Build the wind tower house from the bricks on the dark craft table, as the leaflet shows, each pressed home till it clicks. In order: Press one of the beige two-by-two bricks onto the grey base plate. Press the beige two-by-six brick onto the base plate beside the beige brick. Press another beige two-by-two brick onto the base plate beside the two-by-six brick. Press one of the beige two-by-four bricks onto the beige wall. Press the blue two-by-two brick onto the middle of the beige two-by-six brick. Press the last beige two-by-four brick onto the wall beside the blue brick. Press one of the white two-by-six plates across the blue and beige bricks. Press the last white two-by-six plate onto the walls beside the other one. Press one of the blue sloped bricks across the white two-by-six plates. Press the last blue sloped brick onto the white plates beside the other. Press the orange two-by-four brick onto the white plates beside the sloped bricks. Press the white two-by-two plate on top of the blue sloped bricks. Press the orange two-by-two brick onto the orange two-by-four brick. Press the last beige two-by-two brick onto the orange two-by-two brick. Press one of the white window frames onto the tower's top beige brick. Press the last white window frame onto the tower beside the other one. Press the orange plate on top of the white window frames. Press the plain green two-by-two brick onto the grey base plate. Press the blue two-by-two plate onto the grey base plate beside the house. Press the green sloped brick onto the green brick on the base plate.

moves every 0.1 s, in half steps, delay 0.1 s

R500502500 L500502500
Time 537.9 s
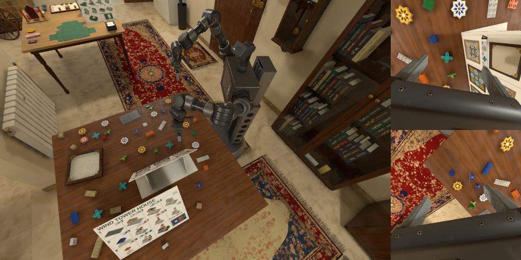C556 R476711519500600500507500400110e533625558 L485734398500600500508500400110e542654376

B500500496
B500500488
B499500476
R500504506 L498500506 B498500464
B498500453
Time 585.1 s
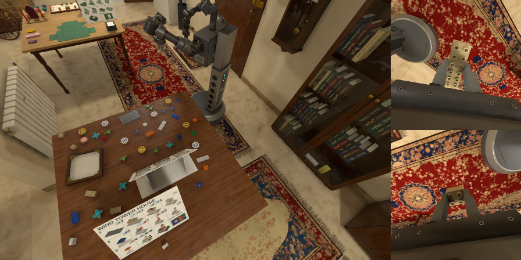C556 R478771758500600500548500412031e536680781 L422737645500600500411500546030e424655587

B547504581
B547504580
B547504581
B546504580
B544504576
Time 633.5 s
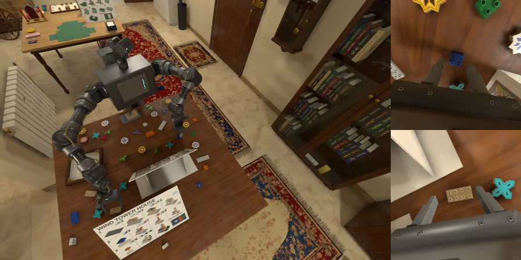C556 R392777287513588455404500473081e340696356 L482778423500600500554500416048e505678470

R498544500 L500544500
R500532502500500500460 L502534502500500500460
R502516500500500500460 L502520500498500500460
R500508500500500500460 L500508500500500500460
R502502500500500500460 L500502500500500500463
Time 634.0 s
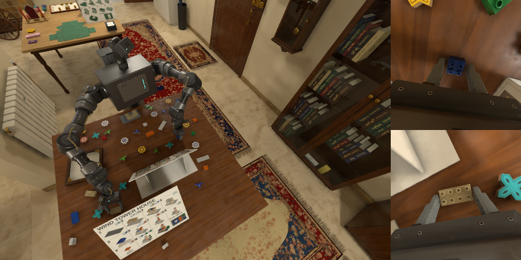C556 R392787286512588455403500474063e341702356 L482788423500600500553500415037e505685468

R500502502500500500490
R500502500500500500490
R500502500500500500490
hold
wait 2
R502496500 L500498502
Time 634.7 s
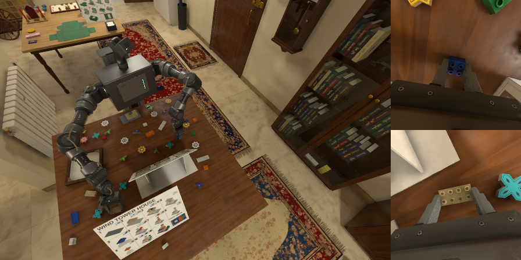C556 R391787286512588455403500474063e341702356 L482788423500600500553500415030e505685468

R502472500 L500472502
R502444506500496500500 L494444500e494448512
R503438534500480500500 L460438495e476444497
R504452568500460500500 L422454490e459458477
R504474592500442500500 L392474485e445476461
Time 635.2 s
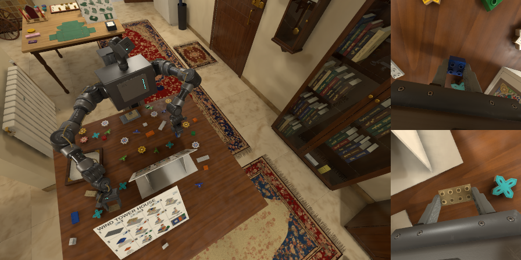C556 R392777290516588456406500466063e337696356 L477778422500600500553500415030e504678469

R506490604500432500500 L384488483e439486455
R507498614502428500500 L382496483e433494450
R509496618502426500500 L382498483500498502500e425494450
R509496618502426500500 L384496485
R511498614502428500500 L386496485
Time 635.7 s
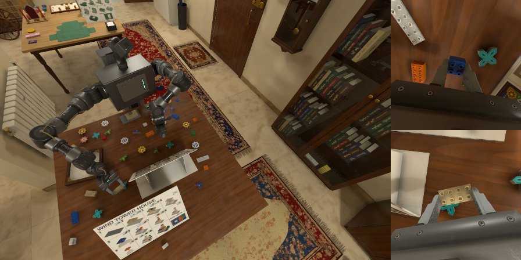C556 R393774317538588471440499420063e316692359 L447774418500600500554500416030e488676457

R513498610502428500500 L390498483
R518500602502428500500e478490509 L400500486
R524498599500428500500 L422500488
R528498597500428502500 L448500493
R536498601500434502500 L474500495
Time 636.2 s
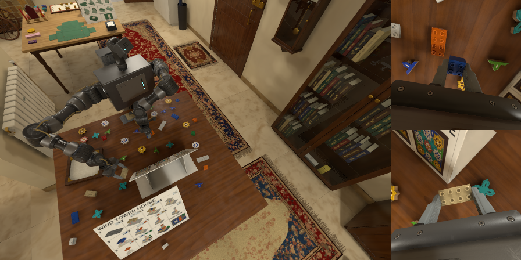C556 R396772343547588498497499400063e308691362 L422773415500600500554500416030e469677448

R548498603502440500500
R560498597502444500500
R566498584502446500500e570476488
R559500561502458502500e564480490
R543500539500470500500e544484495
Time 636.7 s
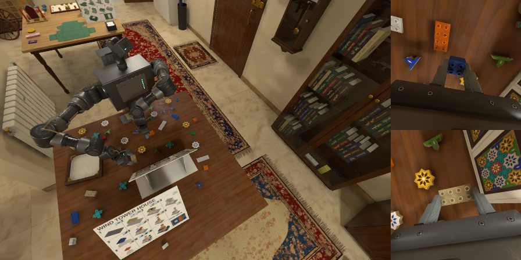C556 R408771366542588521546500411063e321688359 L420773414500600500554500416030e467677447

R524500521500484500500
hold
hold
hold
hold
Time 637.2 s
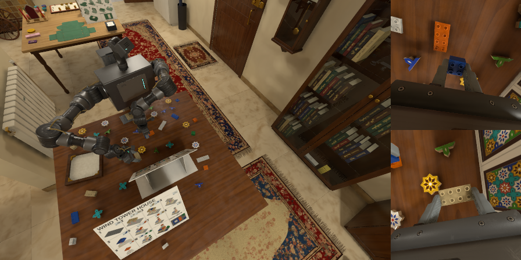C556 R412771370539588525554500416063e328686358 L420773414500600500554500416030e466677446

hold
R504504500
R508506498 L508506498
L510506498
hold
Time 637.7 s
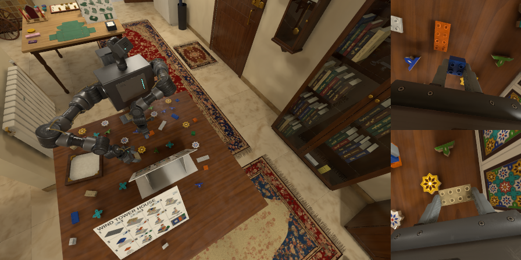C556 R412771370539588525554500416063e328686358 L420773414500600500554500416030e466677447

hold
hold
hold
B495500501
B484500502
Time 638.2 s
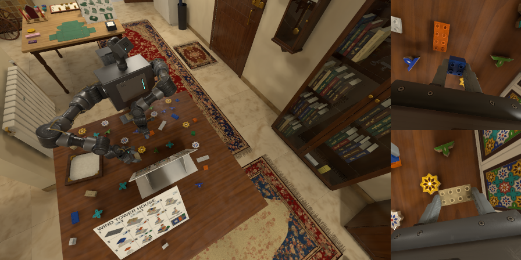C556 R412771369539588525554500416063e328686358 L420773414500600500554500416030e467677446

B472500503
B461500504
B452500506
B444500507
B438500507
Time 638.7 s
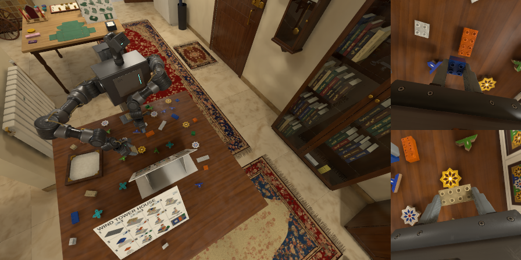C556 R402771385539588526556500417063e319686370 L409773429500600500555500417030e456677460

B436499508
B435499508
B436500506
B440500505
B448500506
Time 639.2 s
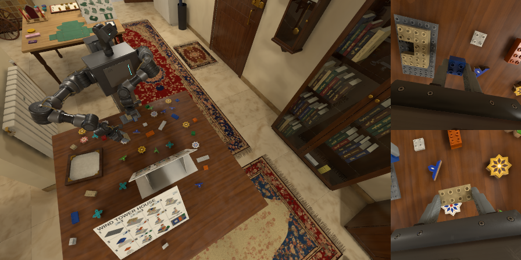C556 R382771412539588527557500418063e302686395 L388773456500600500557500418030e436677488

B457500506
B466500504
B478500503
B491500501
hold
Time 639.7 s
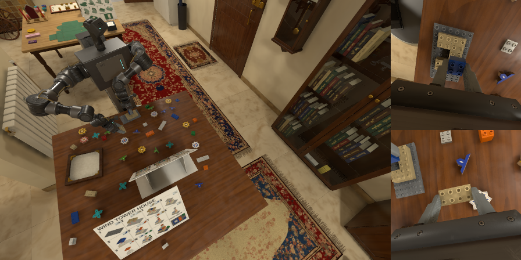C556 R372771427538588527559499419063e295686410 L378773472500600500559500419030e427678507

hold
hold
hold
hold
hold
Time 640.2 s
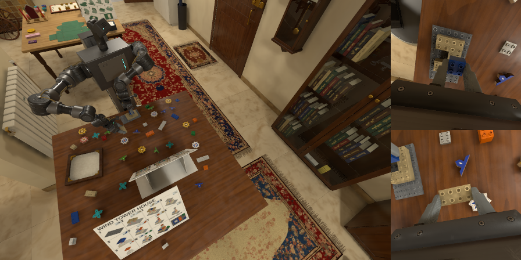C556 R373771426537589527559500419063e293686410 L379773471499600500559500419030e425678507

hold
hold
hold
R498502500
L502502502
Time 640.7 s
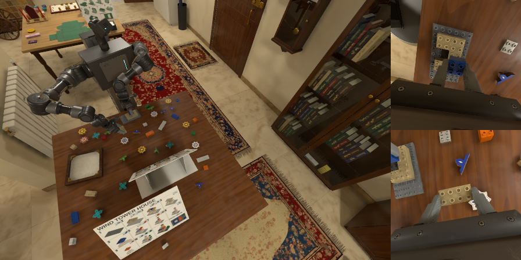C556 R372771426538588527559500419063e289686410 L378773471500600500559500419030e422677506

L518502516
R504502504 L537500537
R511504528 L557500559
R521506558 L572500574
R528508589 L582500580e561476543
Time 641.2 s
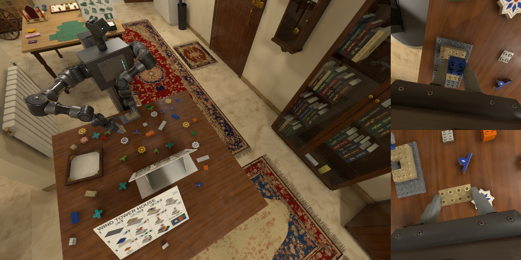C556 R371771429538588528559500419063e291686410 L383772479500600500559499419030e431676510

R532508607 L588500582e549472543
R533508615 L588500582
R531508615 L582500578
R523508611e520496502 L570500572
R515508610e530494505 L559498563
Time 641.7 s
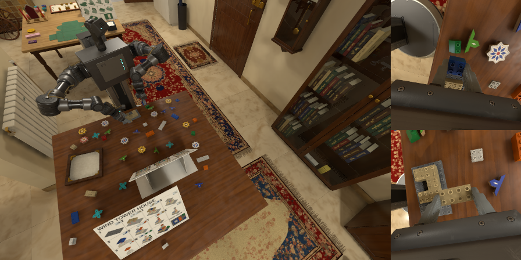C556 R378773456537589527559500419063e306686410 L403772499499600499559500419030e453675526

R508506604e540494507 L539498547
R500508596e558496513 L517496530
R488516566 L496494514502500496500
R489526536
R500524514 L498502500
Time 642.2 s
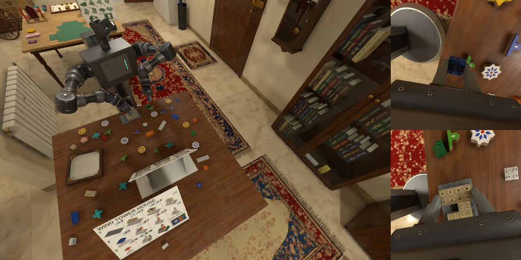C556 R380775479538589527559500419063e322686414 L411771509500600500559500419030e459672533

hold
hold
hold
hold
hold
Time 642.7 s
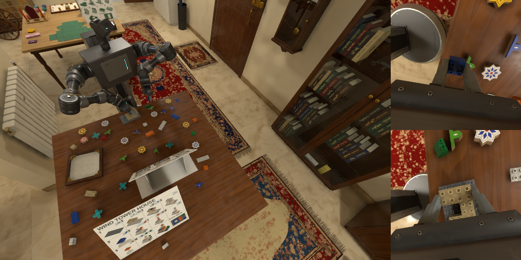C556 R381777480537589527559500419063e324689414 L412771509500600500559500419030e459672533

hold
R498502500 L498502500
R498502500 L498502500
R496502500 L496500498
hold
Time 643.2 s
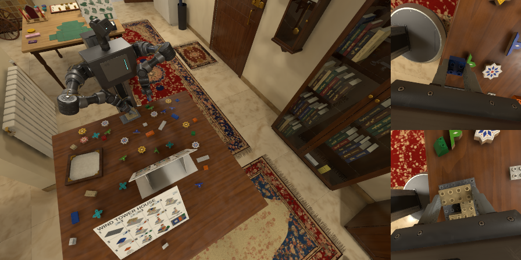C556 R380777480538589527559500419063e323689414 L411771509500600500559500419030e458672532

hold
hold
hold
R508510500 L502504502
R512514500
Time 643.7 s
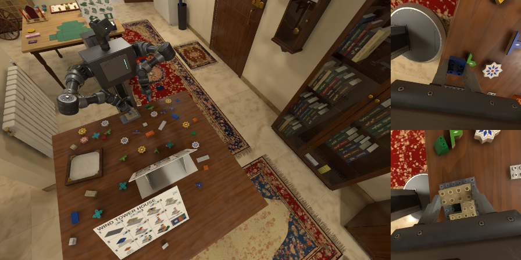C556 R380777479538588527559500419063e323689414 L410770508500600500559500419030e457672532

R512512500
R506506500
hold
hold
hold
hold
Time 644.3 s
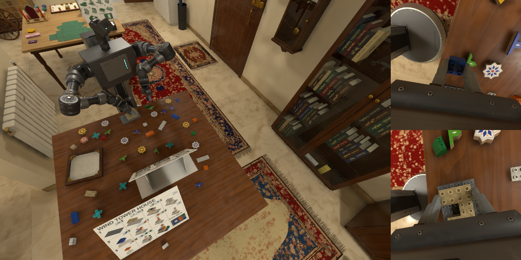C556 R381779479538588527559500419063e324691414 L410771509500600500559500419030e458672532

hold
R506502502
R508502504
hold
hold
hold
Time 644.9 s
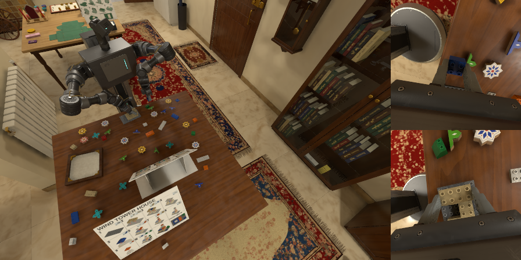C556 R382779480538588527559500419063e326691414 L410771509500600500559500419030e458672532

R496504498500500498500
R494504498
R494506498
hold
R500506500
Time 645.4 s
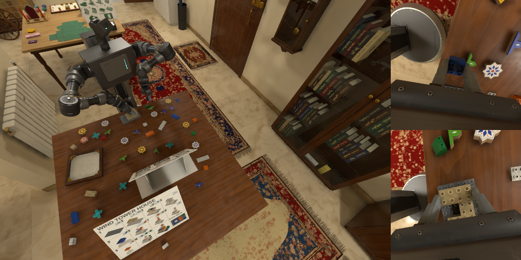C556 R381779479539588527559499419063e324692413 L410771508500600500559500419030e458672532

R502506500
R502512500
R502518500
R502524500
R502530500500500502500
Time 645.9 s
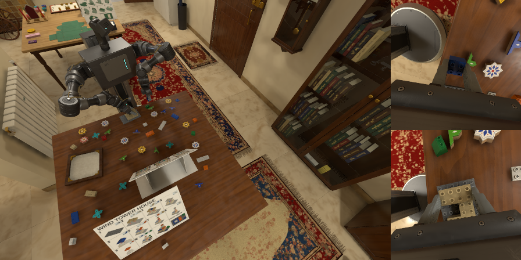C556 R381780480539588528559499419063e323693413 L410770509500600500559500419030e458672532

R502528500
hold
hold
R500516500
R500508500498500502510
R500506500
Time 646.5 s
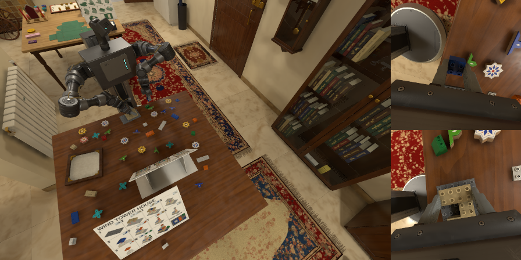C556 R381781480539588528559500419063e323694413 L410771509500600500559500419030e458672532

hold
R502504500
hold
hold
R500498500
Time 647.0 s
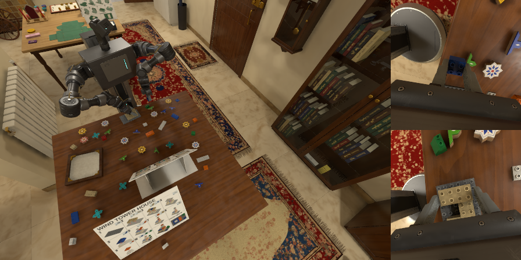C556 R381781479539588528559500419073e324694413 L410770508500600500559500419030e458672532

R500472498e496456506
R502446490500504500508e486432508
R507448456500522500500e462436501
R512470416500544500500e442460493 L498502498
R513492386500560500500e436480489 L482502480
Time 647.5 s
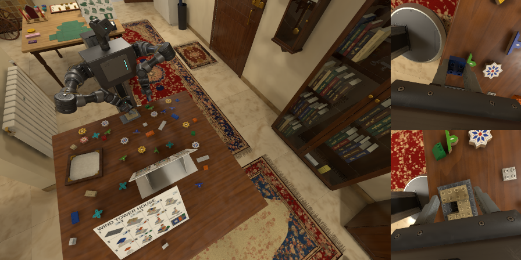C556 R382773476540588525554499416073e321685414 L410771509500600500559500419030e458672532

R513502376500562500500e444488491 L463502457
R513506372500564500500e456490495 L445502439
R513508374500564500500e466490497 L436500426
R513508376500564500500 L430500422
R513506374500564500500 L430500420498500500500
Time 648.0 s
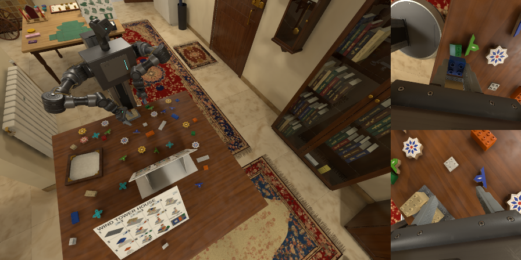C556 R385772446547588502504500400081e308683411 L400770498500600501559501419030e448672523

R513506376500564500500 L428500420e423496450
R511506376498564502500 L430500422e419496454
R509506376498564502500 L434502426e423498460
R509506376498564500500 L442506435
R509508378498562500500 L461518457
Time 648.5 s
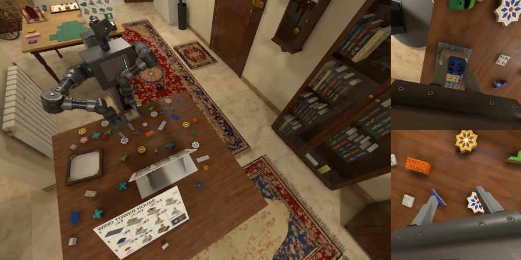C556 R387773415541588477451501413081e308683411 L382770478500600500559500419030e427673509

R509508378498562502500 L481526478
R509506384500560502500 L496522494
R510504394500558500500e552504511
R510506418498546500500
R509506444498530502500
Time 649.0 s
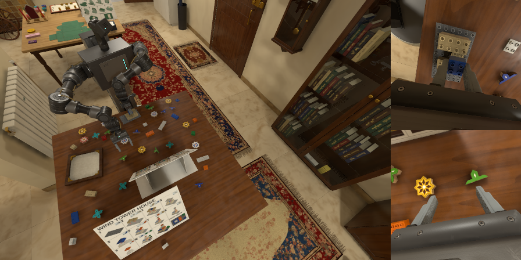C556 R388774385524589460414501450081e318685413 L376773472500600500559500419030e421677505

R509504472498516502500
hold
hold
L498502498
R496504498
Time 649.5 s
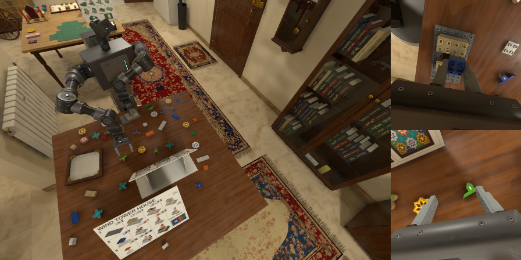C556 R389774378517588456407500463081e323687414 L378773472500600500559500419030e421677506

hold
hold
L508504504
L510504504
R504504500
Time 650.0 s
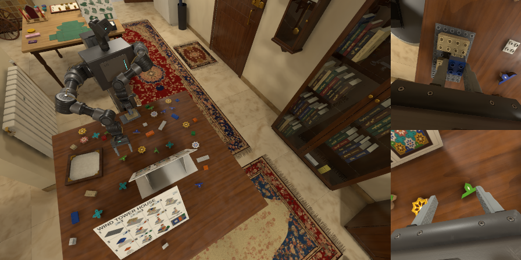C556 R388774378518588456407500463081e322687414 L377773472500600500559500419030e421677506

hold
hold
hold
L496516496
L494530494
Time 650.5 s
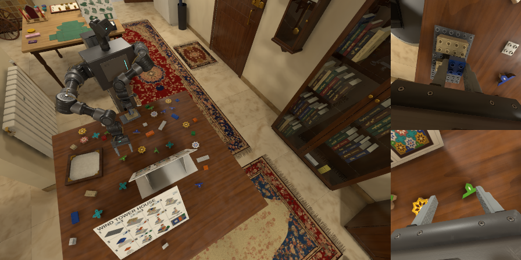C556 R389774377518588456407500463081e322687414 L378774472500600500559500419030e422677506

L496536496
L500532498
L502520500
hold
hold
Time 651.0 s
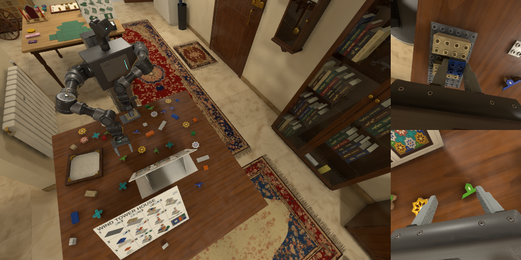C556 R389774377518588456407500463081e322687414 L377780471500600500559500419030e420682504

R502502500
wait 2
L504502502
L504504502
hold
L502506500
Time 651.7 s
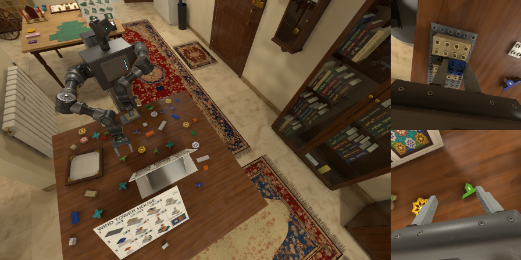C556 R389774377518588456407500463081e322687414 L377780471500600500559500419030e421682504

hold
L500508500
L500512500
L502518500
L502522500500500500500
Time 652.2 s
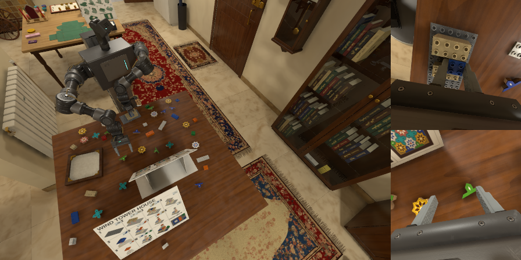C556 R389774377518588456407500463081e322687414 L377781471500600500559500419030e420683504

L502520500
hold
hold
L502512500
L502506500500500500510
L502504500
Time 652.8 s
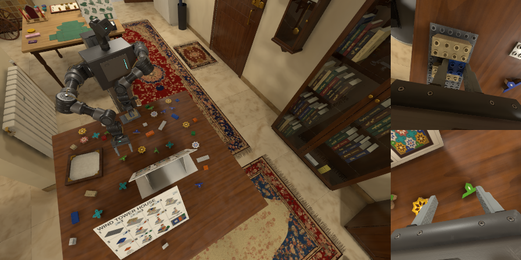C556 R389774378518588456407500463081e322687414 L377781471500600500559500419030e420684503

hold
hold
L500502502
hold
L502496502
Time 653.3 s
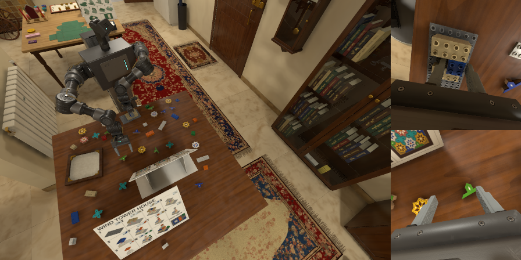C556 R389774377518588456407500463081e322687414 L377782471500600500559500419040e421684503

L504470500e496464508
L514446504500500500508
L554450517500498502500
L597472530498496504500
L631494537496496504500
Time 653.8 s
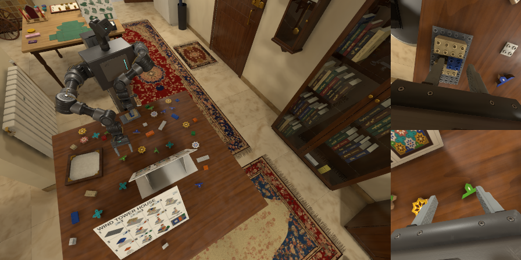C556 R389774377518588456407500463081e322687414 L379774472500600500559499419047e424677507

L641504541496496504500e614486575
L643508541498496506500e604488580
L639506541498494506500
L635506539498494504500
L629504539496496504500
